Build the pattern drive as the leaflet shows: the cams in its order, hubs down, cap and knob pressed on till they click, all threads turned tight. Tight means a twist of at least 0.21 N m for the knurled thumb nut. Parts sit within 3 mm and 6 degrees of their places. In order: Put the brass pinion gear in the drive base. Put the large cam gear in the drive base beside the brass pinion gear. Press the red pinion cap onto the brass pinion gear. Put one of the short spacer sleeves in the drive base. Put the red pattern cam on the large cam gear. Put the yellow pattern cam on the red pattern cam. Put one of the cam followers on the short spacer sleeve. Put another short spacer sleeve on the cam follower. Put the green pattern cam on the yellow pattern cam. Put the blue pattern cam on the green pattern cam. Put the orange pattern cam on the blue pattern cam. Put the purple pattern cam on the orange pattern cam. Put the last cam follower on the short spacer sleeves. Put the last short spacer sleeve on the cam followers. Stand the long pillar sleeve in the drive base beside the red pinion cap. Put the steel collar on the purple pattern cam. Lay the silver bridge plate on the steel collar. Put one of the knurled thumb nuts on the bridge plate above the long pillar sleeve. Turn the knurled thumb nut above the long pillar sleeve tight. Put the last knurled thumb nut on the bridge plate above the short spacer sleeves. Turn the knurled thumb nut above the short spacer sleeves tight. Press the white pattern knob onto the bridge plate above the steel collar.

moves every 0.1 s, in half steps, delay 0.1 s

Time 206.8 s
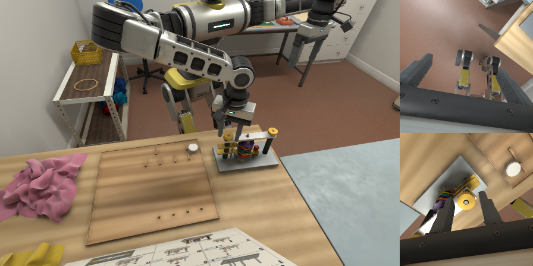C544 R527615358500600500406500534042e458538363 L595584421500600500416500446110e633544481

R470462509500472500500
R444474518500446500500
R440496519500424500500
R448516517500410500500
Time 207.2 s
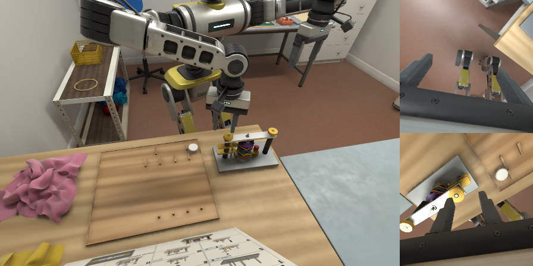C544 R520608361500600500400500507042e447538365 L595584421500600500416500446110e633544481

R459524515500406500500e459522507
R464526511500404500503e466520507
R467528512500404500500e470522506
R467530512500404500500e471522508
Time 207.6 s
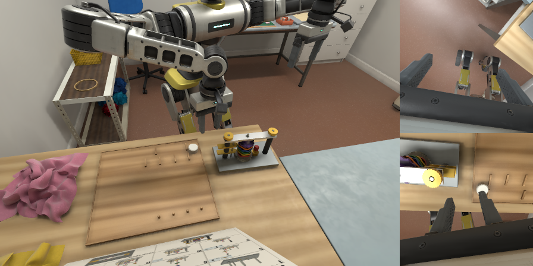C544 R511613364501600500420500440045e439543367 L595584421500600500416500446110e633544481

R468532510500404500500
R468538510500406500500
R468554510500412500500
R468566510500424500500e475542506
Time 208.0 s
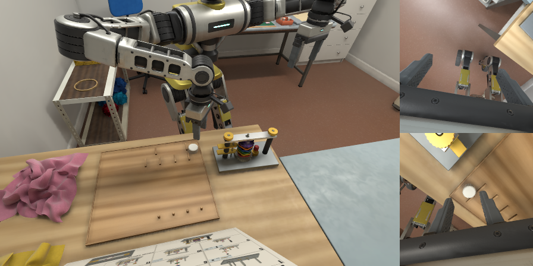C544 R504620366501600500471500404045e434548368 L595584421500600500416500446110e633544481

R479562508500454500500
R490550503500484500500
R498528501
R498510501
